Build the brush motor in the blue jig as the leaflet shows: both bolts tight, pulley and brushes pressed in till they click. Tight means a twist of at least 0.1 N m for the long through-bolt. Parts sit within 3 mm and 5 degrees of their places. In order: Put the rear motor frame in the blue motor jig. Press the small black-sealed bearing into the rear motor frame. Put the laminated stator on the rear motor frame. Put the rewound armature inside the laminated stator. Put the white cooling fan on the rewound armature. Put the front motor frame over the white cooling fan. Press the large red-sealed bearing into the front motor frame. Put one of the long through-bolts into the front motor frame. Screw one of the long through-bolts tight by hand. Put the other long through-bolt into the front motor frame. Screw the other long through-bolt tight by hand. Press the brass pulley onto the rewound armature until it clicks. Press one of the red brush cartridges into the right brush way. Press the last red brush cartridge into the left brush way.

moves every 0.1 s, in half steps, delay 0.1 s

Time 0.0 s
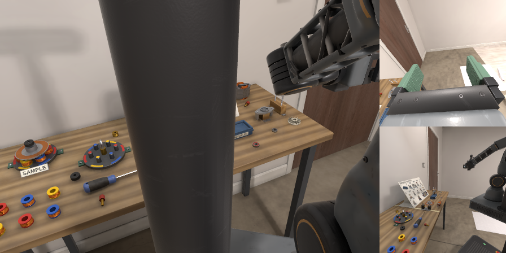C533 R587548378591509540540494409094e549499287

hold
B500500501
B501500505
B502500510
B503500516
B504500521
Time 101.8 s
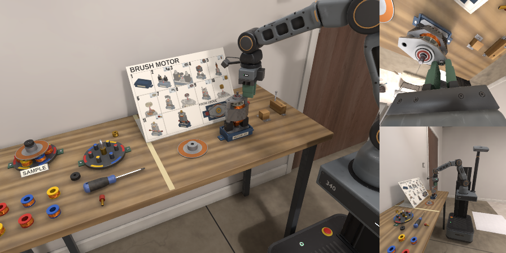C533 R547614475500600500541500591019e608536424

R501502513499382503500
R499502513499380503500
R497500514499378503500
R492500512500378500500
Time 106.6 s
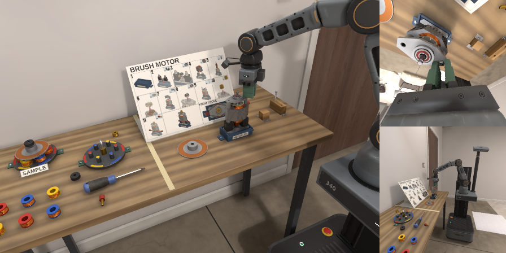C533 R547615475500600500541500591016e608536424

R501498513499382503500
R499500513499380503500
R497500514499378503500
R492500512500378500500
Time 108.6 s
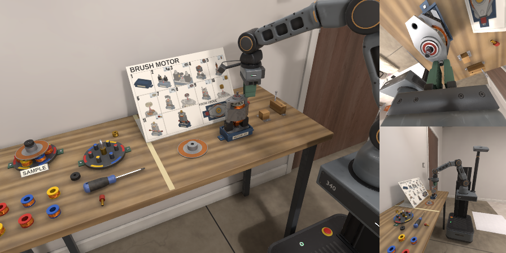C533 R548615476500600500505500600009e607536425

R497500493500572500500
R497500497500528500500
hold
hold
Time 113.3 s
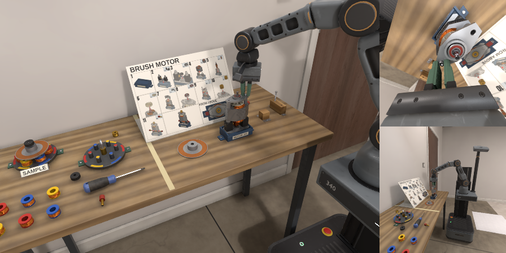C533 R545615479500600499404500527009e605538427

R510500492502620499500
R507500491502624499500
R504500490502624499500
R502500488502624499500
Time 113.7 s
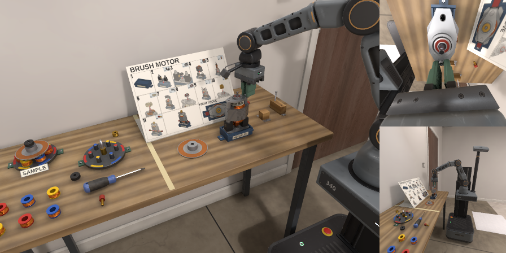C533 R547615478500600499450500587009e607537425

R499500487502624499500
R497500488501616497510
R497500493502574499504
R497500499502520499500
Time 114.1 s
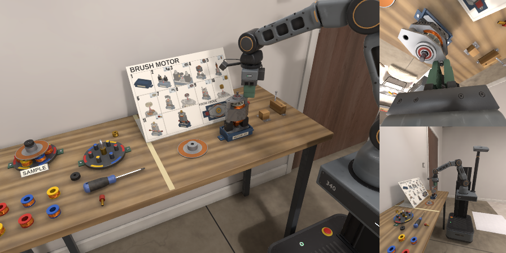C533 R548615475500600499535501594009e608536424

R502498506500456500500
R502496510498406501500
R501498513498382501500
R499500513498378501500
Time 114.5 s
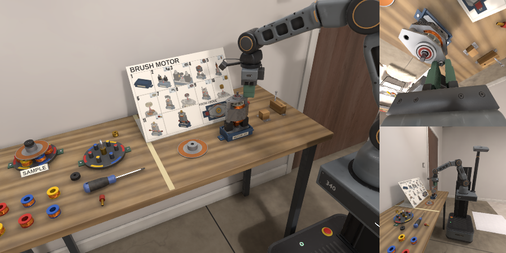C533 R548615476500600500513500599013e608536424

R495500513498378501500
R492500512499378503500
R490502508499378503500
R490504508498386501486
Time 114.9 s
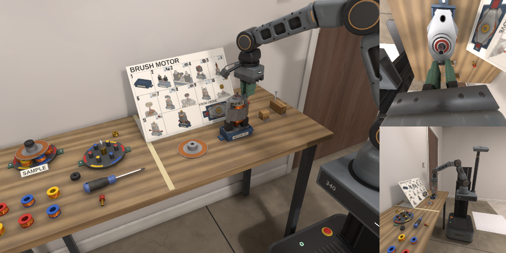C533 R547615478500600500431500573013e606537426

R493502505500428500500
R496500502500472500500
hold
R499500498500508500500
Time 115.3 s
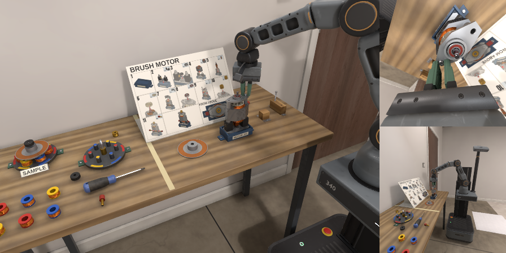C533 R545615479500600500403500526010e605538427

R503500497500550500500
R508500494500596500500
R509500490502620499500
R506500489502624499500
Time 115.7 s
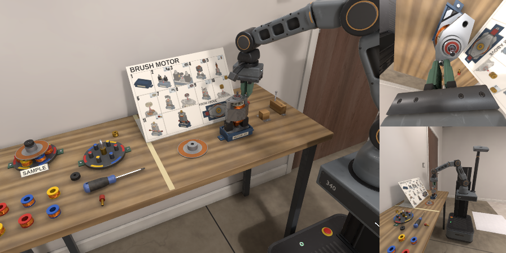C533 R547615479500600500417500556009e606538426

R504500488502624499500
R501500487502624499500
R497500486501624497500
R495500487501616497510
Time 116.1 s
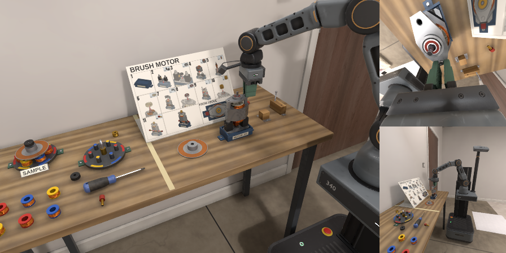C533 R548615476500600500492500600009e608536424

R494500492500576500504
R497500499501522502500
R499498507501456502500
R500496511498406501500
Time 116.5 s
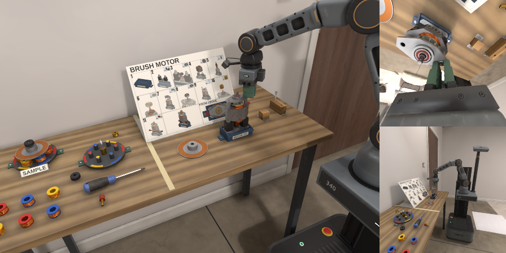C533 R548615475500600500544500590009e608536424

R501498513498384501500
R499500513498380501500
R495500513499378503500
R492500512499376503500
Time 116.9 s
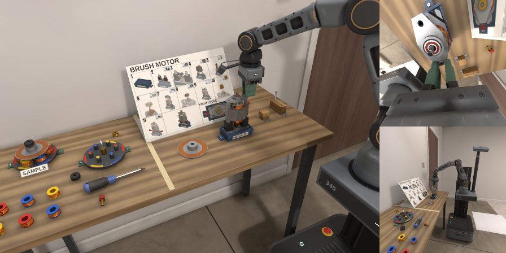C533 R547615477500600500470500595013e607537425

R491502510498378501500
R490504506500386500486
R493502503500426500500
hold
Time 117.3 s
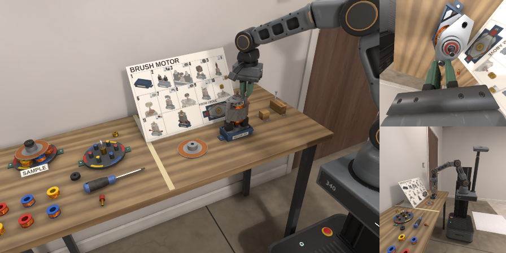C533 R545615479500600500407500537013e605538427

hold
hold
hold
R498500501501508502500
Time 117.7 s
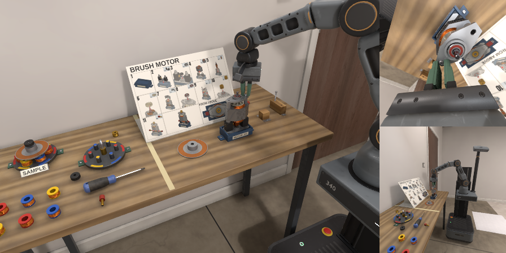C533 R545615479500600500403500526009e605538427

R504500498500550500500
R507500495500594500500
R510500492502618499500
R507500491502624499500
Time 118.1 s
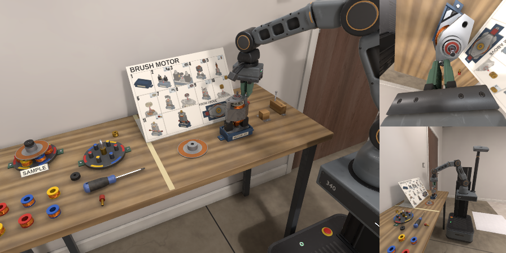C533 R546615479500600499418500557009e606538426

R504500488502624499500
R501500487502624499500
R499500487501624497500
R495500489502614499500
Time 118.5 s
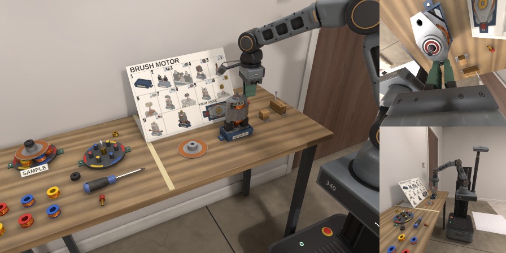C533 R548615476500600500493500600009e607536424

R495500493502574499500
hold
R498500501500506500500
hold
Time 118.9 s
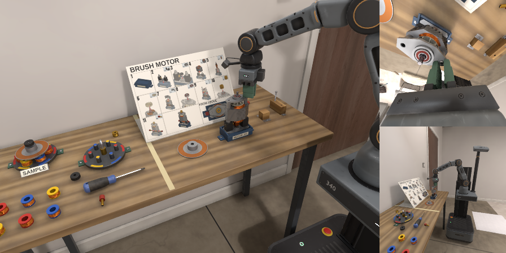C533 R547615474500600500546500589009e608536424

R498500501500500500510
R498500501500500500504
R499500503500492500500
R500498506501450502500
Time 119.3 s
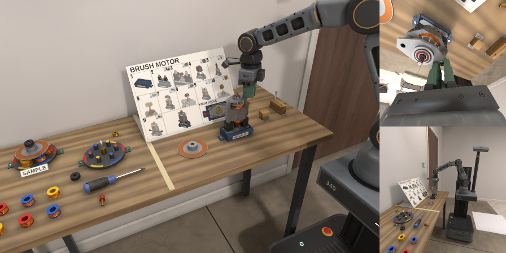C533 R547615475500600500546500589012e608536424

R502498510499406503500
R501498513498382501500
R499500513498378501500
R495502513498378501500
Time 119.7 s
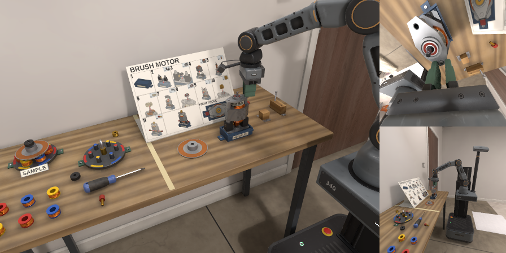C533 R547615477500600500480500598013e607536425

R492500512499378503500
R491502510499378503500
R490502508498388501486
R493502505500428500500
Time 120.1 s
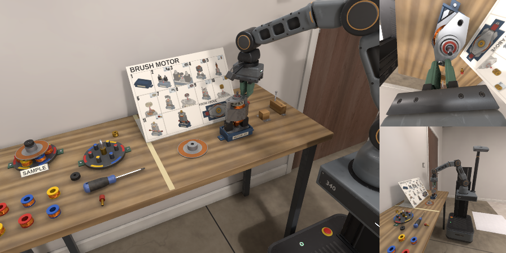C533 R546615479499600499411500546013e606538426

hold
R499500498
R499500498500500500500
hold
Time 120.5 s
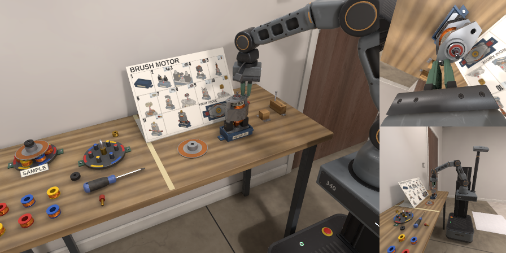C533 R545615479500600500403500526010e605538427

R499500498500508500500
R503500497500550500500
R508500494502596499500
R507500491502618499500
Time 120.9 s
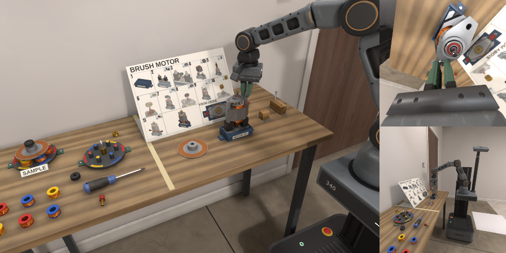C533 R546615479500600500412500548009e605538427

R506500489502622499500
R504500488502624499500
R501500487502624499500
R497500486502624499500
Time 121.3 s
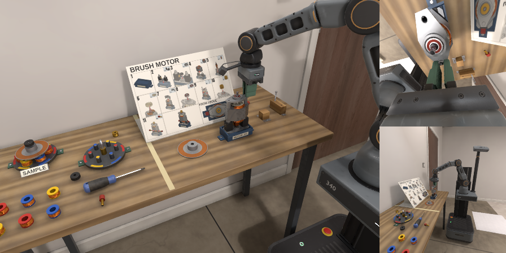C533 R548615477500600500481500598009e607537425

R495500487502616499510
R494500492500574500504
R496500500500522500500
R499498507501458502500
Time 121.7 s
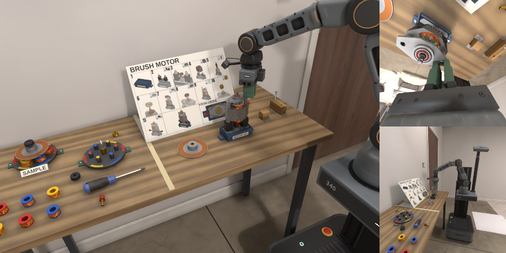C533 R548615474500600500545500590009e608536424

R500496511499406503500
R501498513498384501500
R499500513498380501500
R495502513498378501500
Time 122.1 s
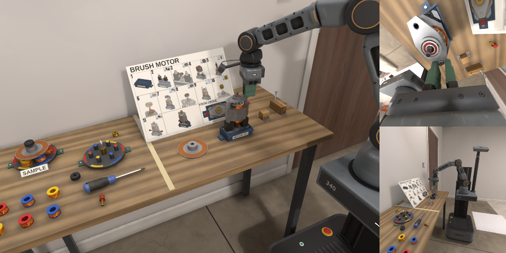C533 R547615477500600500480500598013e607536424

R492500512499376503500
R491502510499378503500
R490502506498386501487
R493502503500428500500
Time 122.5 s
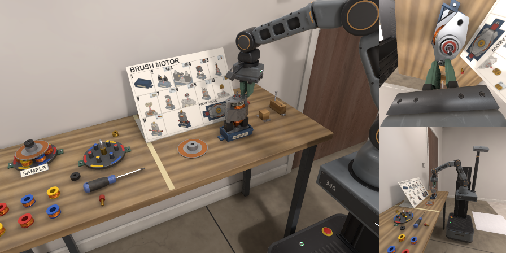C533 R546615479500600500411500546013e606538426

R496500502500472500500
R500500500
hold
hold
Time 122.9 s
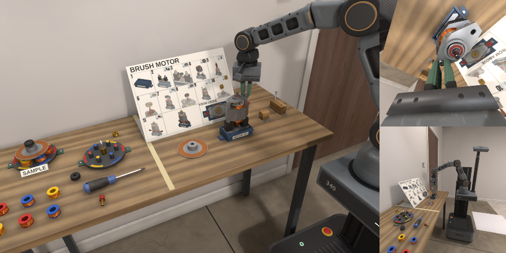C533 R545615479500600500403500526010e605538427

R498500501500508500500
R504500498502550499500
R508500494502596499500
R510500492502618499500
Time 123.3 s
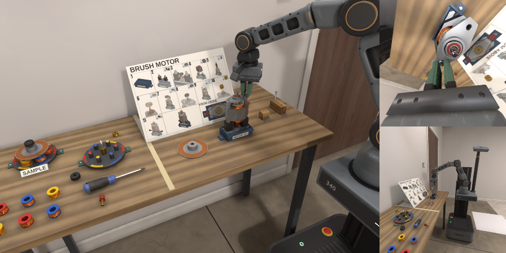C533 R546615479500600500412500548009e605538427

R507500491502622499500
R504500488502624499500
R501500487502624499500
R497500486502622499500
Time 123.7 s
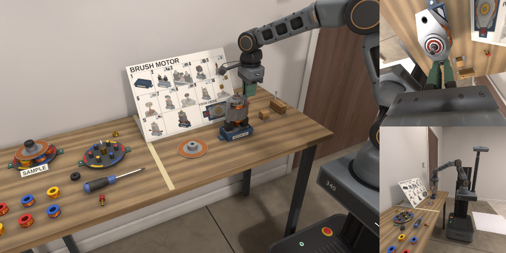C533 R548615477500600500482500598009e607537425

R495500489502614499510
R495500493502574499504
R497500499500520500500
R499498507500456500500
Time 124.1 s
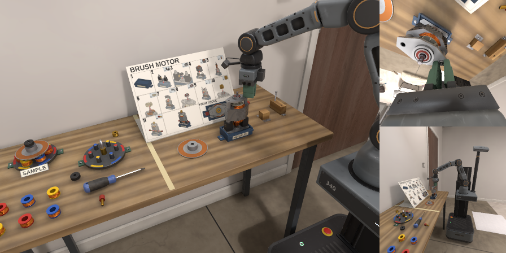C533 R547615474500600500545500589010e608536424

R503498512498406501500
R501498513498382501500
R499500513499378503500
R495500513499378503500
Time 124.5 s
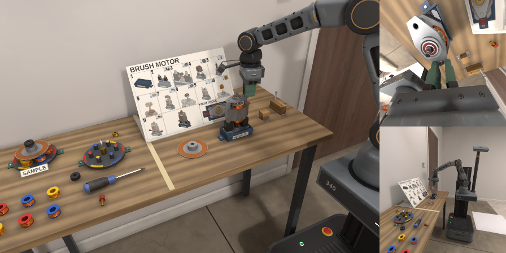C533 R547615477500600500480500598013e607537425

R494500511498378501500
R490502508498378501500
R488504507499386503487
R493502503501428502500
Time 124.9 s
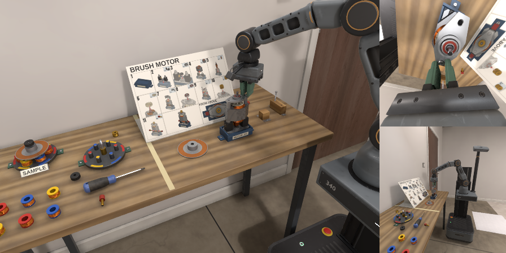C533 R546615479500600499411500546013e606538426

R498500501500472500500
hold
hold
hold
